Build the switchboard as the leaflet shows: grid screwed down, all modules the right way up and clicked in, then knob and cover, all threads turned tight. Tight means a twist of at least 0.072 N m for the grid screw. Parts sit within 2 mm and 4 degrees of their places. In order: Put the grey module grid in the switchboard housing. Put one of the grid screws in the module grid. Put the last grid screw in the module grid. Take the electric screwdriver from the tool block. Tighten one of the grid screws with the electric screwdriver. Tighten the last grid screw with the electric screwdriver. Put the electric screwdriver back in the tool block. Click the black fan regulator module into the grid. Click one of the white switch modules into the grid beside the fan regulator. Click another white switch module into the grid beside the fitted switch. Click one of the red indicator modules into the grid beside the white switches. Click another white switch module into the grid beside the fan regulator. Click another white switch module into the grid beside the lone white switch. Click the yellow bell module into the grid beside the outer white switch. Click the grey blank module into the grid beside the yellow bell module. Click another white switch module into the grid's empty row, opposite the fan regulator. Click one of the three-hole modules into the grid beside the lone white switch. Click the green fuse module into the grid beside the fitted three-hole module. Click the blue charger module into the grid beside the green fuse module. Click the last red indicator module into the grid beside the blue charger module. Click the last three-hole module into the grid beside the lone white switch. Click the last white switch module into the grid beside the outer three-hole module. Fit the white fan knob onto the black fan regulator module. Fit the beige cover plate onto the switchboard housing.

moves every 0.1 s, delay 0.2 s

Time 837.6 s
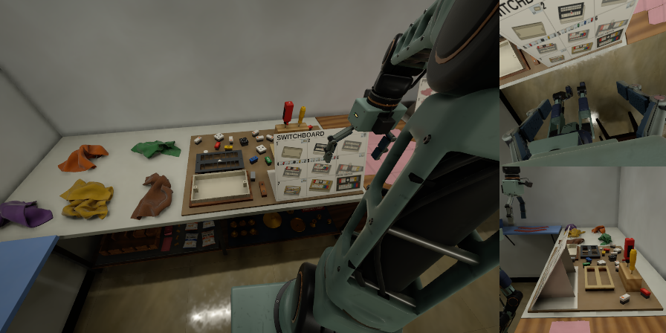C547 R583602353500600500600500507138e544504279

hold
R500497500
R500490500e500491500
R500482500e500482500
R500478500e500478500
R500479500e500479500
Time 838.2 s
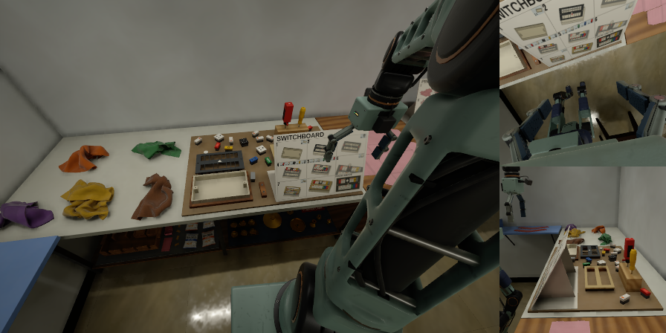C547 R583601353500600500600500507138e544506278

R500483500e500480501
R500491500e500487501
hold
R500500500
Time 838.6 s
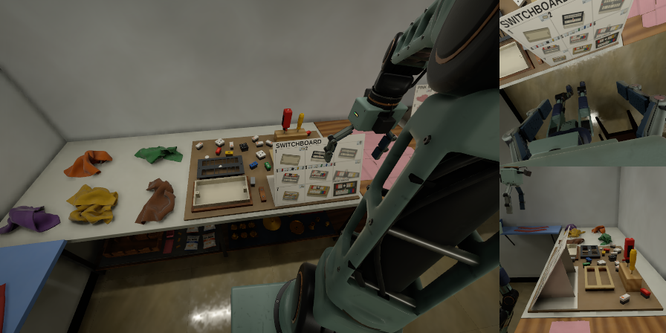C547 R583602353500600500600500507138e544505278

hold
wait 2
B504498501
B513494502
B525488504
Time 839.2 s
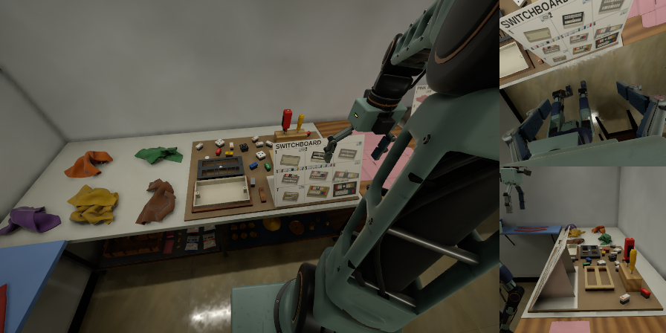C547 R583602353500600500600500507138e544504279

B536483505
B544479507
B551475508
B555474509
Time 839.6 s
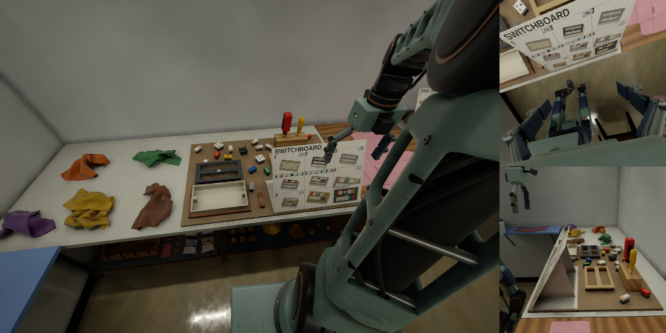C547 R583602353500600500600500507138e545504281

B556473509
B555474509
B551476508
B546478507
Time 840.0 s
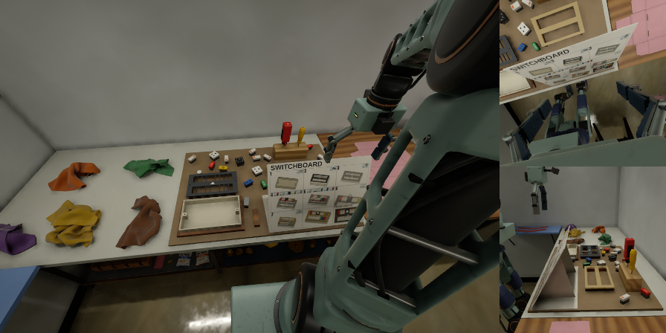C547 R583602353500600500600500507138e544504279

B537482506
B527487504
B517492502
hold
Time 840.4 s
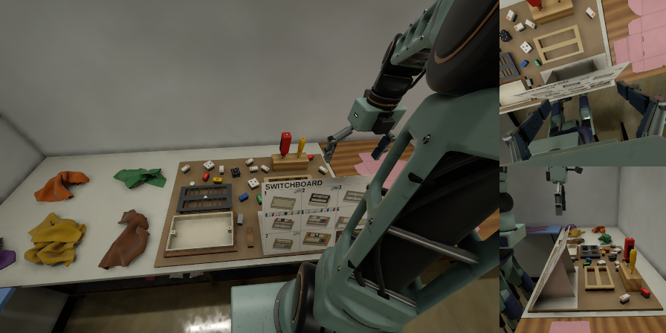C547 R583602353500600499600500507138e543505278

hold
hold
hold
hold
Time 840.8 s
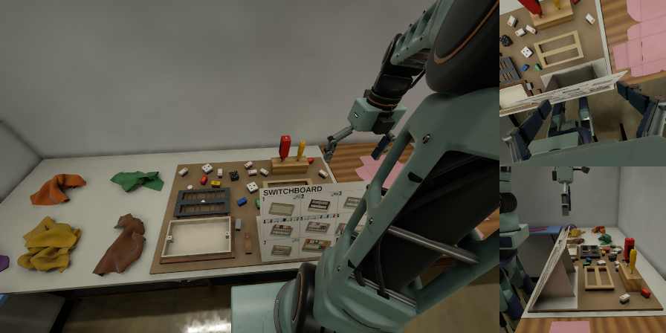C547 R583602353500600500600500507138e544505279

hold
hold
R498501500500500500460
R493504501500500500460
R481511504500500500460
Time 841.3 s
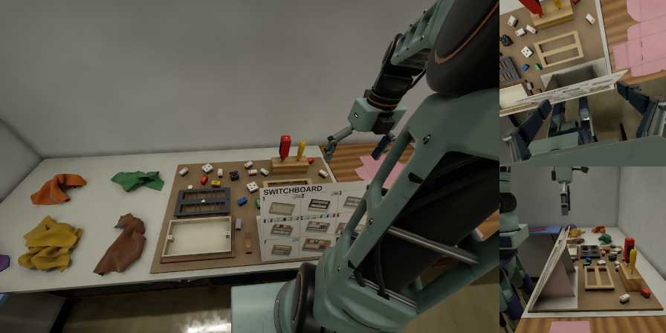C547 R583602353500600500600500507138e544504279

R467518506500500500460
R456524508500500500460
R451527508500500500469
R449529509
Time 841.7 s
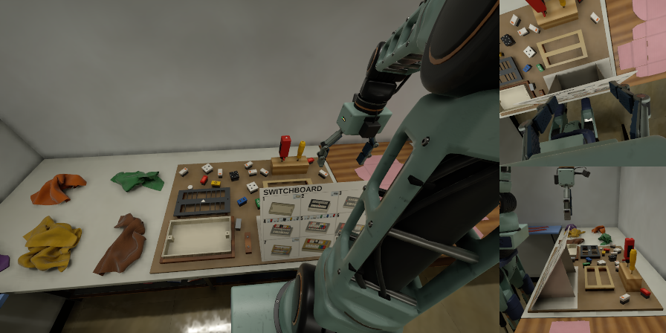C547 R575607355500600500600500507108e542504279

R449528509
R448528509
R448528509
R449528509
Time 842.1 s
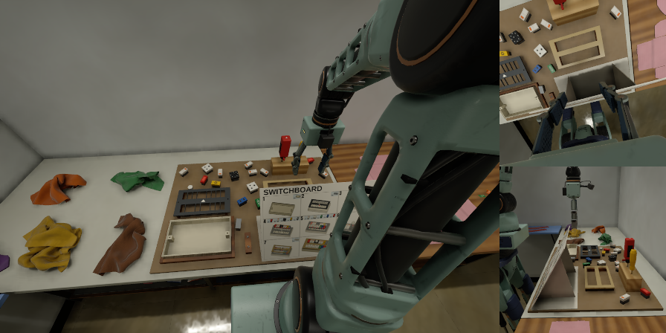C547 R553619359501600499600499507077e540505283

R449528509
R449528509
R449528508
R449528506
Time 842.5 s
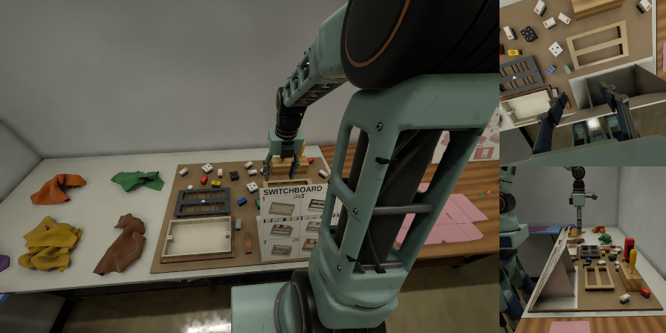C547 R530631363501600499600499507077e535508293

R449527505
R448528504
R449528503
R449528503
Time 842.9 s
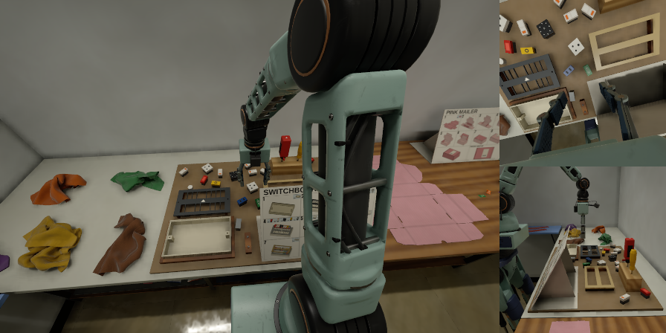C547 R507644366500600499600500507077e527514304

R449527502
R448528502
R448528503
R448528503
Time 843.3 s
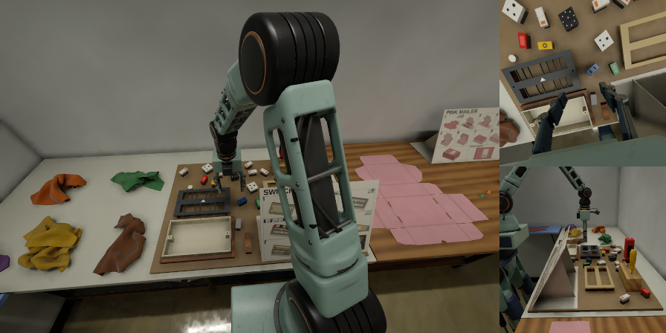C547 R484656367500600499600500507077e514523314

R451527503
R459524502
R468520501
R482512501
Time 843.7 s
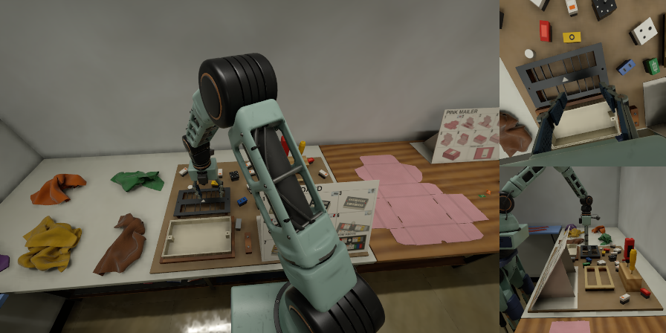C547 R462669368501600499600500507077e499535320

R494505501
R499501501
R500500500
hold
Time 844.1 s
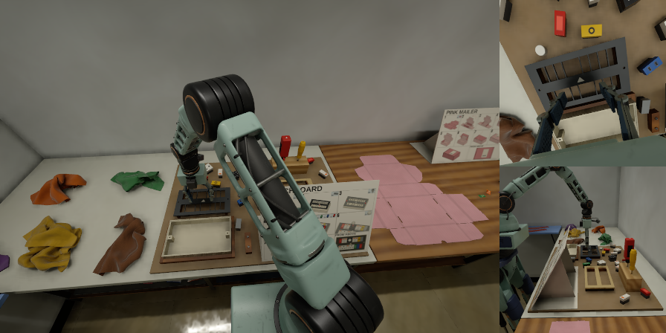C547 R453675368500600499600500506077e493542322

hold
hold
R500503500
R500507498
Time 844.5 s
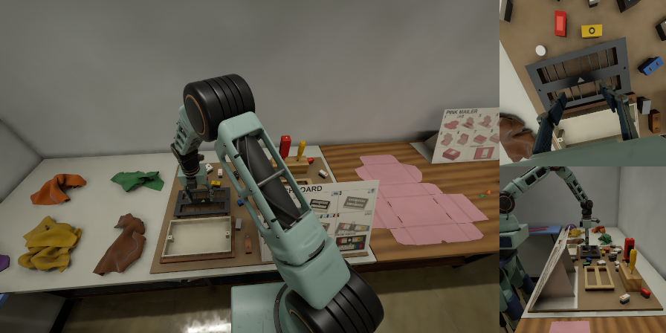C547 R453675369500600500600500507077e493542322

R500514496
R500519495
R500520496
R500517498
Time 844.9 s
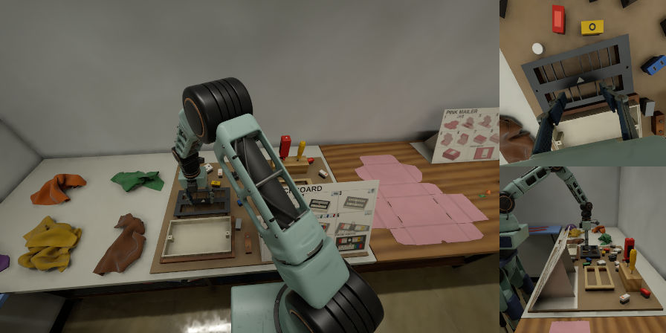C547 R452679367500600500600500507077e492543323

R500511500
R500506500
hold
hold
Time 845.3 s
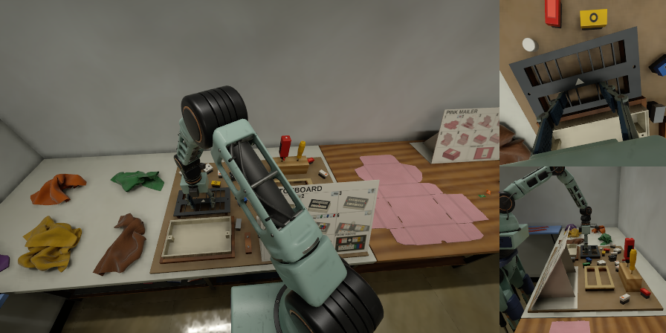C547 R453686367500600500600500507077e490547325

R500500500501500499484
hold
R499500500500500500500
hold
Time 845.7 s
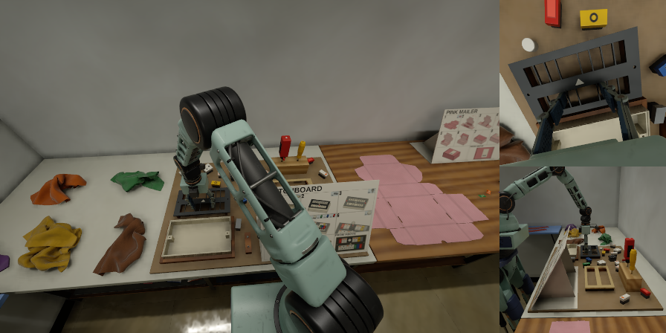C547 R452686366500600500600500507074e490548324

hold
hold
hold
hold
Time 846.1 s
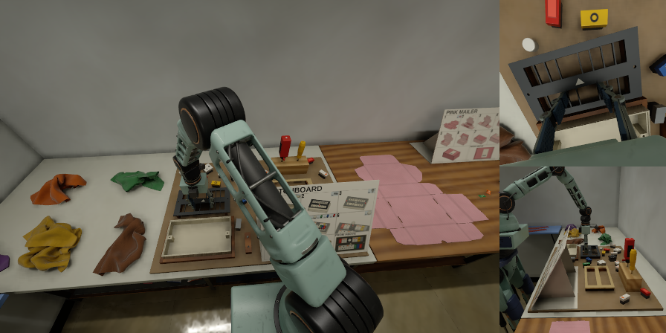C547 R452686367500600500600499507069e489548324

R500498500
R501495499
R501486494
R501479485
R502479468
R503483453
